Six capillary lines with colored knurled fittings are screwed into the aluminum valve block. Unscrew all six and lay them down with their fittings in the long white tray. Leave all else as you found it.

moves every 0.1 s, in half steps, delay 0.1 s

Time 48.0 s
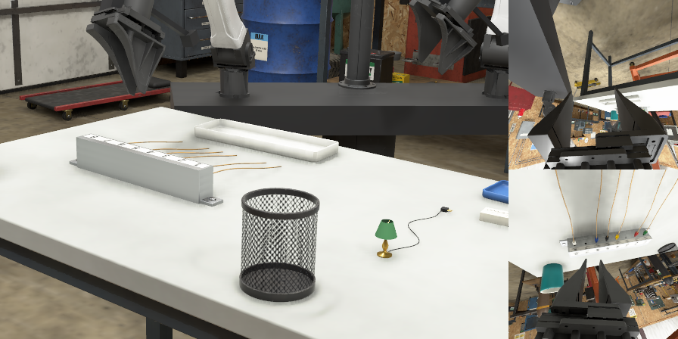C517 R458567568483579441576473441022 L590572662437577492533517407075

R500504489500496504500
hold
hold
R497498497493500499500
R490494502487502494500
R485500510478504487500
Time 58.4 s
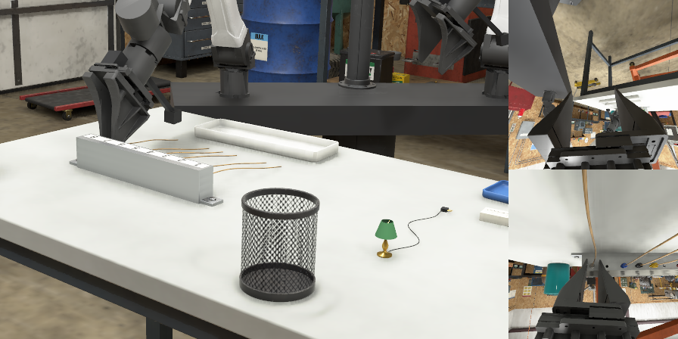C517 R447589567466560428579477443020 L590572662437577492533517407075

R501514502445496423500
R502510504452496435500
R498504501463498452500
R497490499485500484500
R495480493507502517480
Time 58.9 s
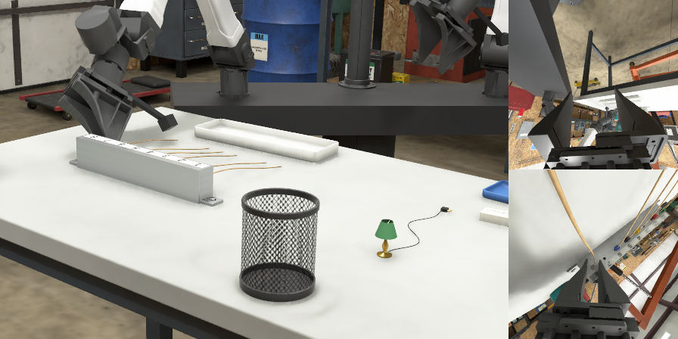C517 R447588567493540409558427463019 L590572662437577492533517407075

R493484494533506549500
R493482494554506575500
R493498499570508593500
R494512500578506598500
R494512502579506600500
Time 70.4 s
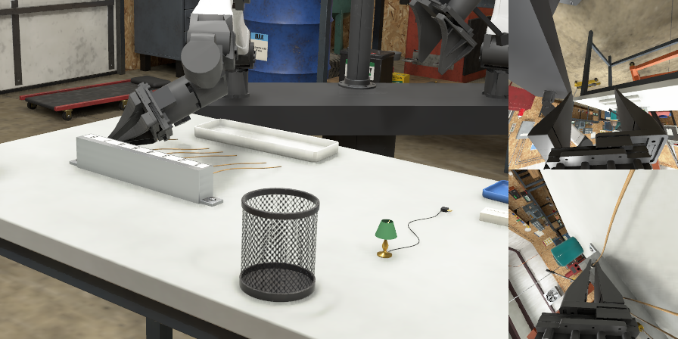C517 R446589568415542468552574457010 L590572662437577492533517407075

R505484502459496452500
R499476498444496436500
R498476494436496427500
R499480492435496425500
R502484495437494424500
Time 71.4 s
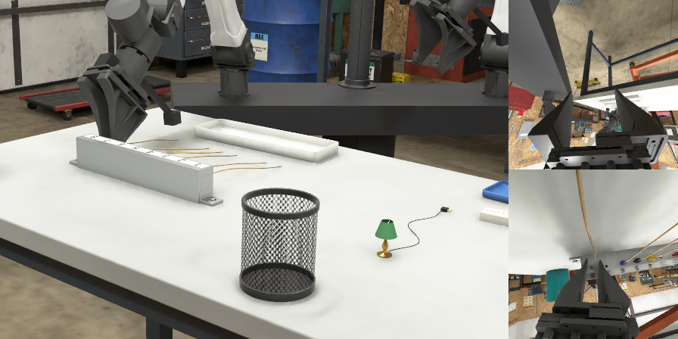C517 R447589567474558423576463446020 L590572662437577492533517407075

R502510504452496435500
R498502501463496450500
R497488497484500483500
R497476493506502515480
R493482494533506549500
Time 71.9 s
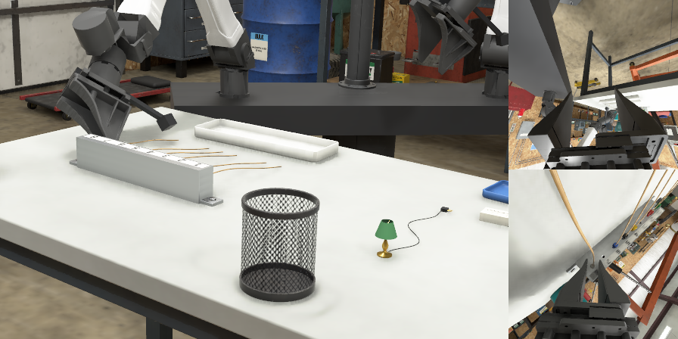C517 R447588567493540409558428463020 L590572662437577492533517407075

R495482493553506578500
R495498498570508593500
R496512502579508600500
R500512504580506601500
R500508506579506600500
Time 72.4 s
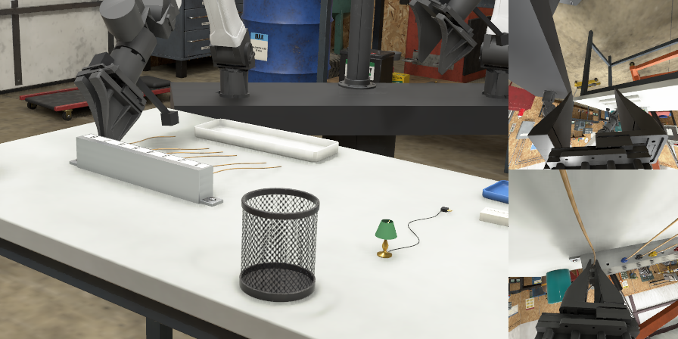C517 R447589567458562434580491441008 L590572662437577492533517407075

R500506506579506600500
R502504506576506597500
R505502502559506576500
R506498498535504549512
R508492499507500512500
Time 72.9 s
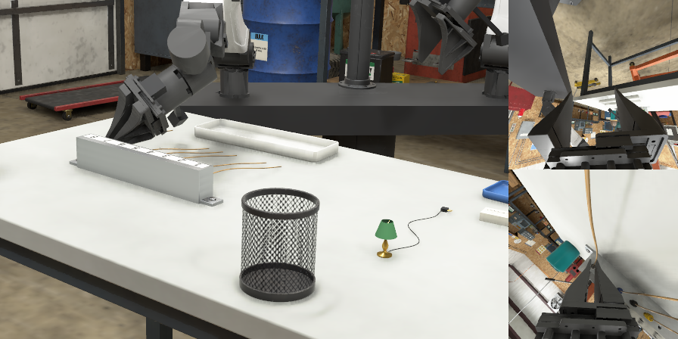C517 R445590568418546466557567453008 L590572662437577492533517407075

R508484503486498482500
R511484500465496456500
R508480499449494439500
R499478498438496428500
R497480497435496425500
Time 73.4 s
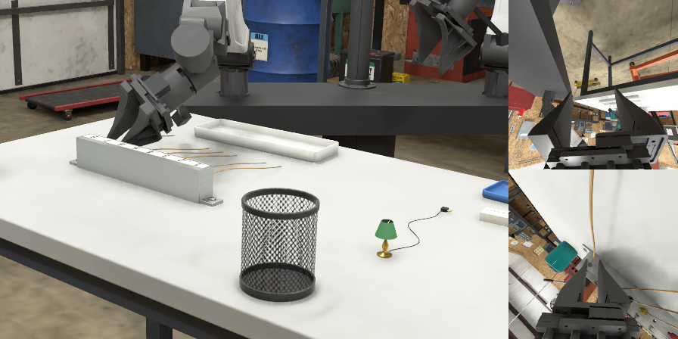C517 R447589568430556456570546446020 L590572662437577492533517407075

R498484496437496424500
R503486497437494424500
R506486498438494426500
R504486500437494424500
R503500501441494423500
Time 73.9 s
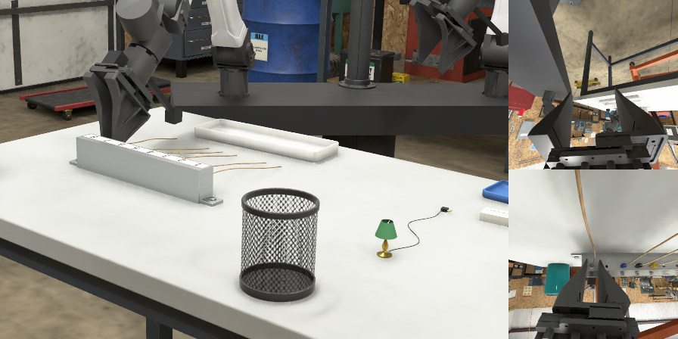C517 R447589567466560428579476443020 L590572662437577492533517407075

R502512504446494425500
R500508504452496435500
R498504501463498452500
R497492497484500483500
R495482493505502513480
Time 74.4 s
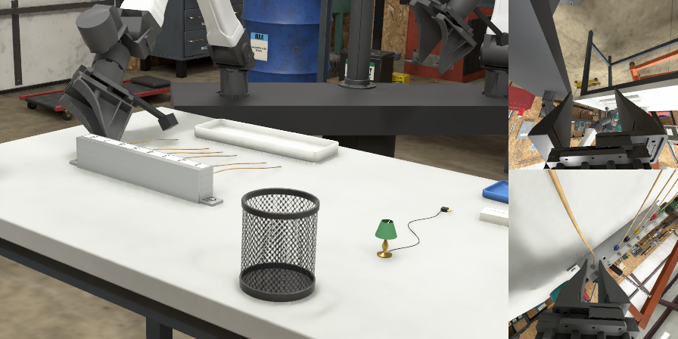C517 R447588567493540409558427463020 L590572662437577492533517407075

R493486494531506546500
R493486494551506572500
R493500499568506589500
R494512502575506595500
R495514504578506596500
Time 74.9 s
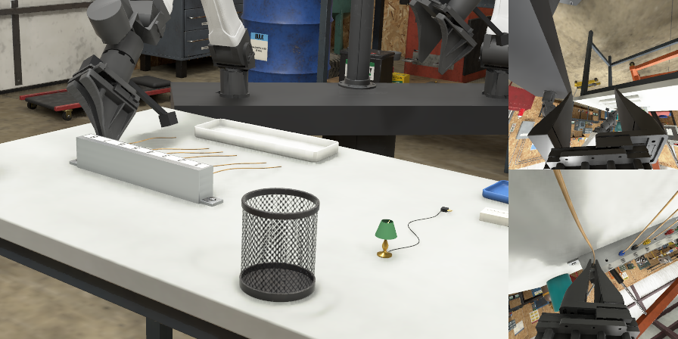C517 R447589566470559425577469445007 L590572662437577492533517407075

R497510503578506596500
R500510504578506596500
R502508506574506593500
R504504505563504580500
R506504504549504562500
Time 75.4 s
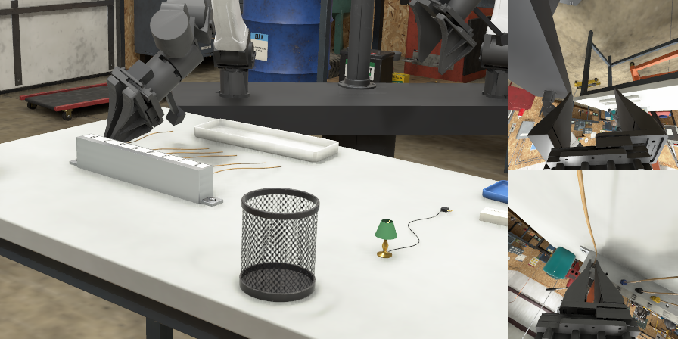C517 R446590568425553460566553447007 L590572662437577492533517407075

R509504501530502537500
hold
R508504499507500508500
hold
hold
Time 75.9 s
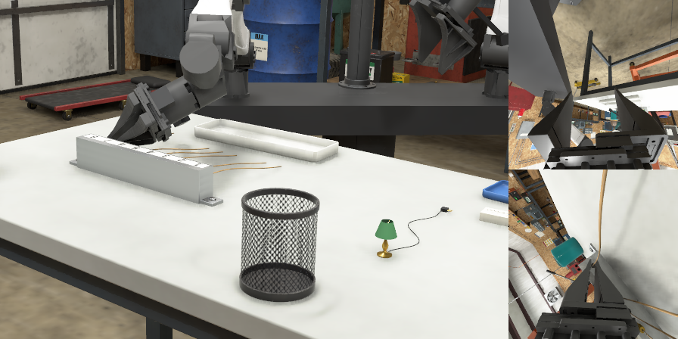C517 R446589568415542469552574457007 L590572662437577492533517407075

hold
hold
hold
hold
hold
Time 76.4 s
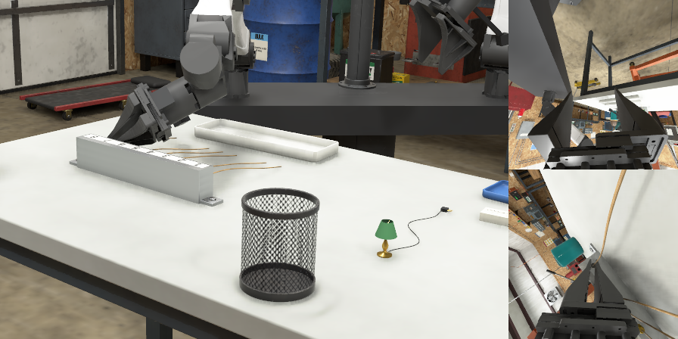C517 R446589568415542469552574457007 L590572662437577492533517407075

hold
hold
hold
R506502498500500500512
R504492498488498487500
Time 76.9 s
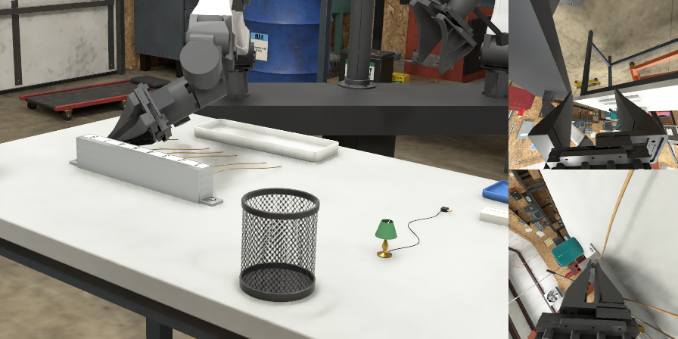C517 R446589568415542469552574457008 L590572662437577492533517407075

R503484497474498472500
R506480498459496452500
R504476498447496437500
R501478497438496428500
R501480497435496425500
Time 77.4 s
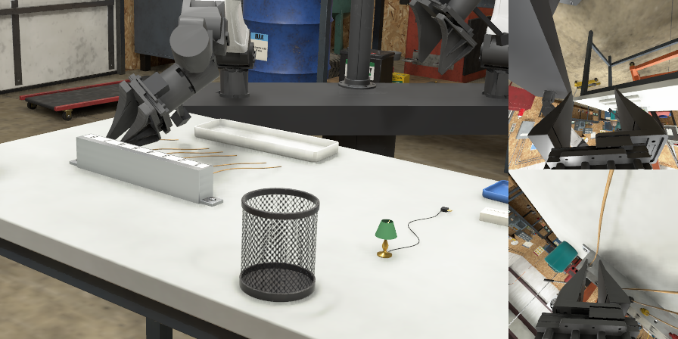C517 R447589568429556456570546445019 L590572662437577492533517407075

R501484497437494424500
R504486498438494426500
R504486498440492425500
R504486500439494423500
R501498502441494423500
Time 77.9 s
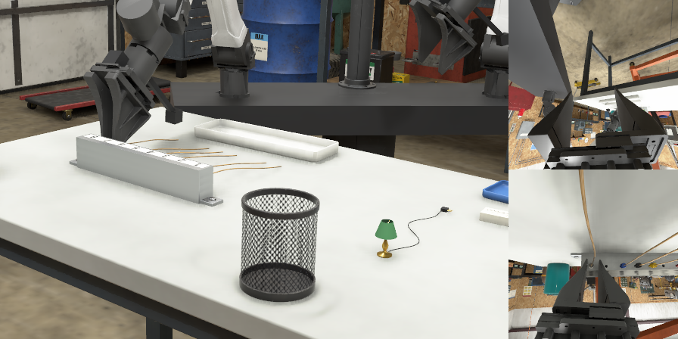C517 R447589567466561428579477443019 L590572662437577492533517407075

R502512504443496424500
R500508506452496435500
R501502502463498452500
R497488497484500483500
R495480493506502515480
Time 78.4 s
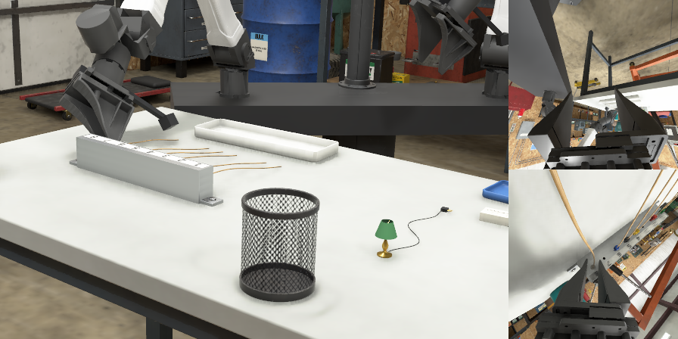C517 R448588567493540409558427463019 L590572662437577492533517407075

R491484493533506549500
R493484494555506577500
R493498499570506593500
R494512502579506600500
R496514506579506600500
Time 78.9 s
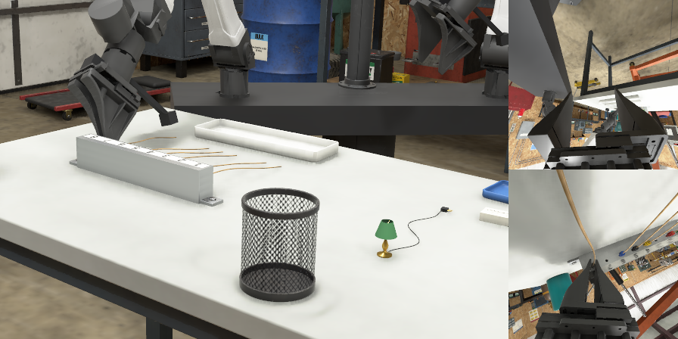C517 R447589567468559426578472444007 L590572662437577492533517407075

R499512507580506601500
R499510509580506601500
R499508509578506596500
R502504504559506577500
R504500500537504550512
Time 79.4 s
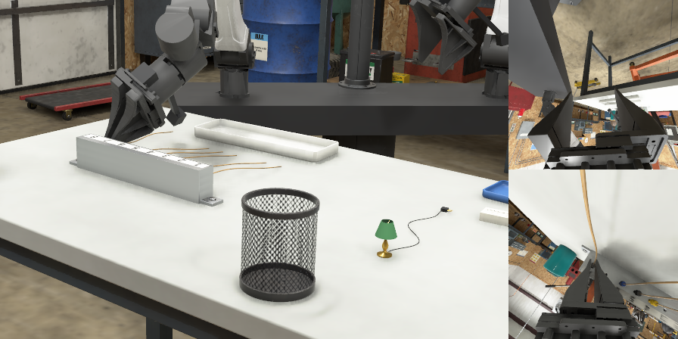C517 R446589568423551461564558449007 L590572662437577492533517407075

R505494502510502513500
R504486505489500483500
R507484501466496458500
R506480500449494439500
R501478497438496428500
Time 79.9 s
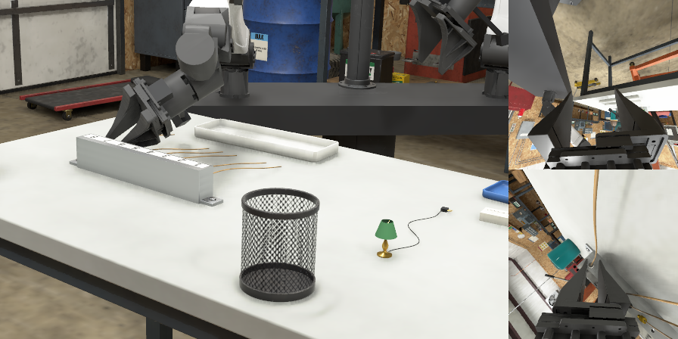C517 R447590568424552461565557449019 L590572662437577492533517407075

R498478494435496425500
R498482494435496425500
R503486497437494424500
R504486498439494423500
R504488498440494425500
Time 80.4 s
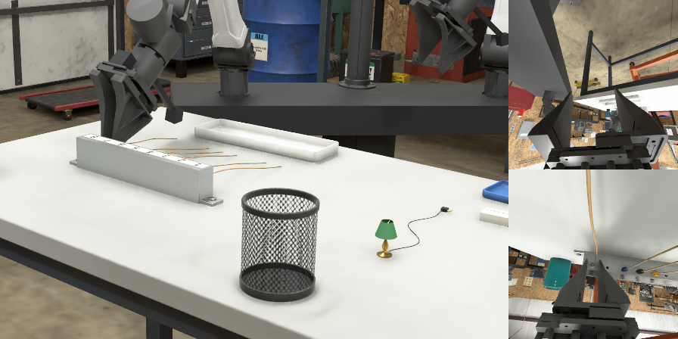C517 R446588568458562433580490441019 L590572662437577492533517407075

R503500501441494423500
R502514504445496423500
R500508506452496435500
R499502503463498452500
R496492500482500483500
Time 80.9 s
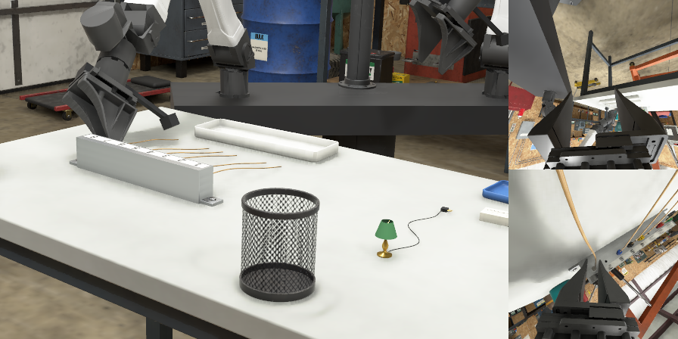C517 R447589568491544411561432460019 L590572662437577492533517407075

R494484496505502513480
R491490495531504546500
R493490494553506571500
R493504499568508589500
R493518503575508595500
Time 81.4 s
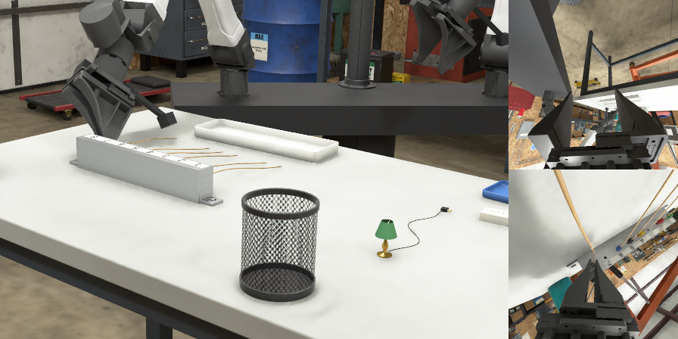C517 R447588567479554418573453450007 L590572662437577492533517407075

R495518504578508596500
R496514506577506594500
R497514508577506594500
R499512507574506593500
R501510508565506581500
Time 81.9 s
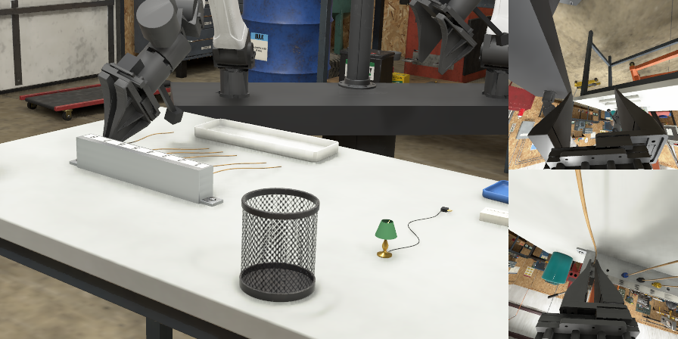C517 R446589567434558452573538444007 L590572662437577492533517407075

R502508506552506563500
R506508504533504538500
hold
hold
hold
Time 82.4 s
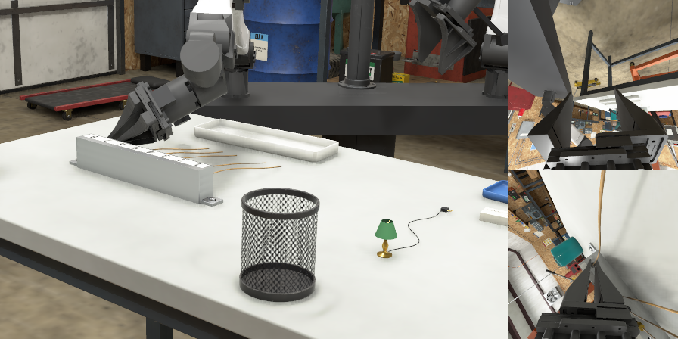C517 R446589568415542468553573457007 L590572662437577492533517407075

hold
hold
hold
hold
hold
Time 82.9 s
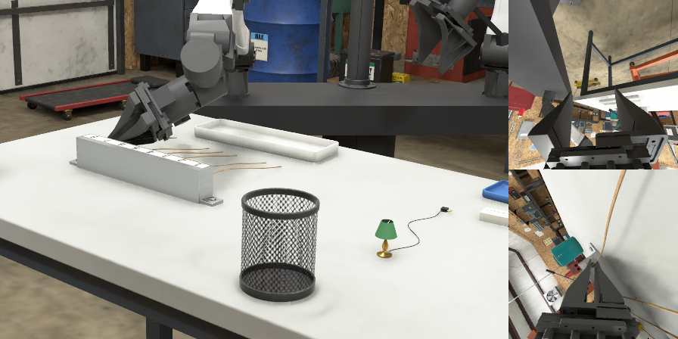C517 R446589568415542468553573457007 L590572662437577492533517407075

hold
hold
hold
hold
R500498504491500489512
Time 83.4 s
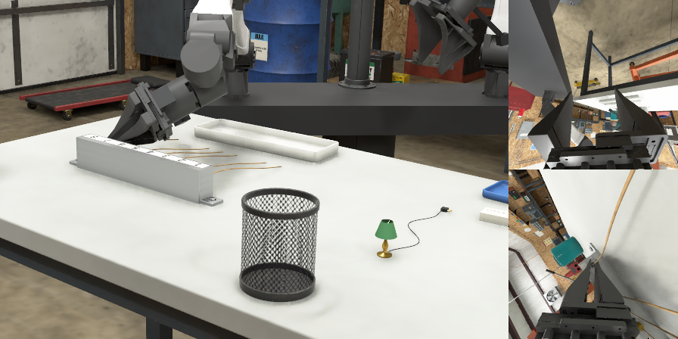C517 R446589568415542468553573457007 L590572662437577492533517407075

R499490507478500472500
R503484503461496451500
R499476498445496438500
R500476496437496429500
R502478495435496425500
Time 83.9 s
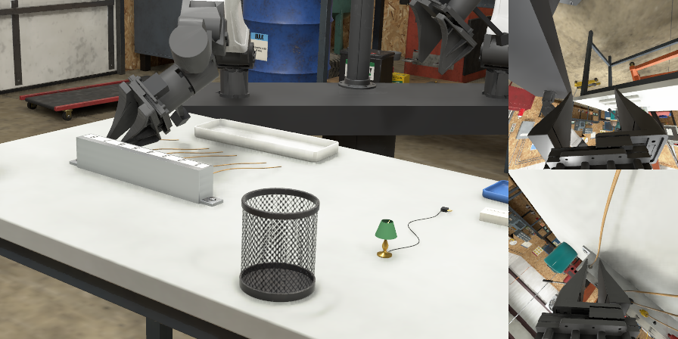C517 R446589568430556456571545446019 L590572662437577492533517407075

R505484496437496424500
R505488496437494424500
R504488498440494425500
R502486499440494425500
R503498501441496424500
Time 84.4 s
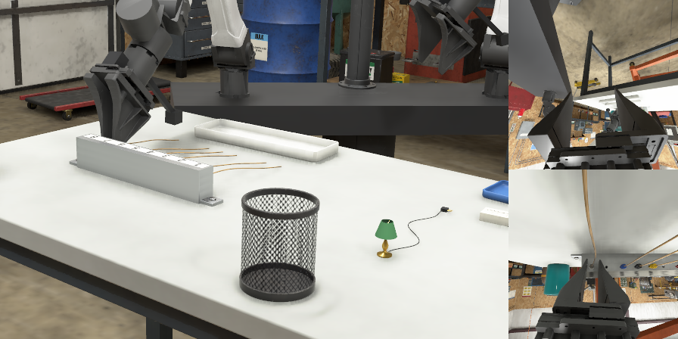C517 R447589568466561428579477443019 L590572662437577492533517407075

R503510503443496424500
R502506506452496435500
R498500501463496452500
R497488497482498483500
R493482494505502513480
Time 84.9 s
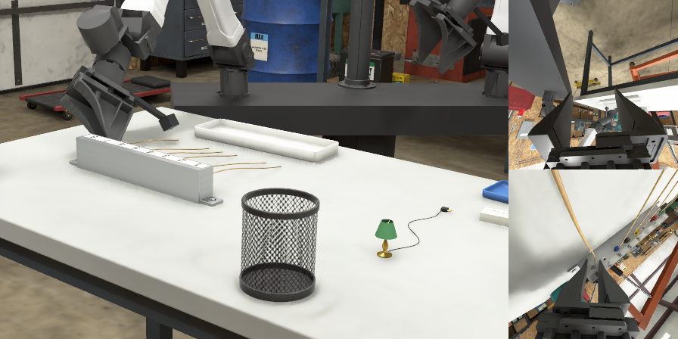C517 R448588567493540409558428463019 L590572662437577492533517407075

R491488495531506546500
R493488494553508571500
R495502498568508587500
R494516502574506593500
R496516506578506596500
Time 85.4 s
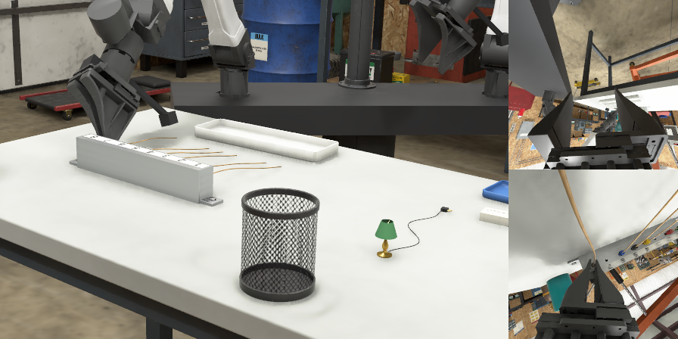C517 R447589567470559425577469445008 L590572662437577492533517407075

R499512507578506596500
R499510507578506596500
R500508506574506593500
R502508506565506580500
R504506505552504563500
